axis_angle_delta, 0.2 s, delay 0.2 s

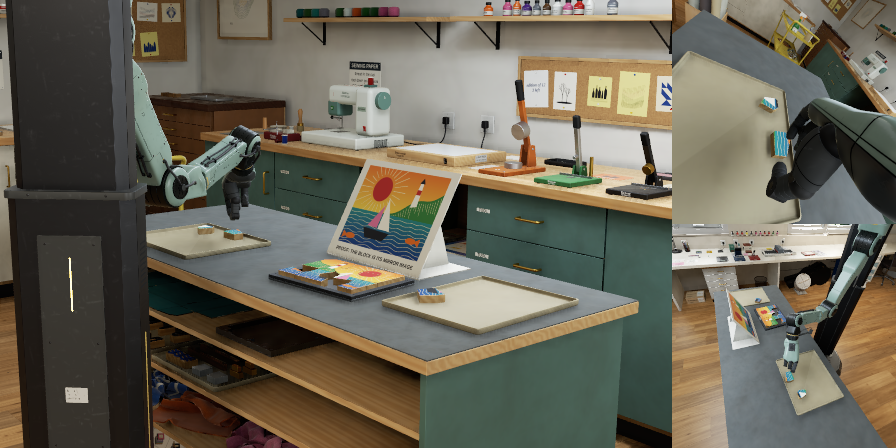R 666 -171 70, -1 0 -100, 96 29 -1, 28, tips 22 24 129, 22 90 130, 8 52 89, -13 48 79. Base. Camera -2019 -658 599, 98 7 -20, 7 -100 0

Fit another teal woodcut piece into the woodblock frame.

position: 9.2 6.9 -1.1; rotation: 0.01 -0.16 0.99 6.0; gripper: 2.8; thumb: 0.0 0.1 0.0; index: 0.0 0.0 0.0; middle: 0.0 0.0 0.0; ring: 0.0 0.0 0.0
base: 0.0 0.0 0.0
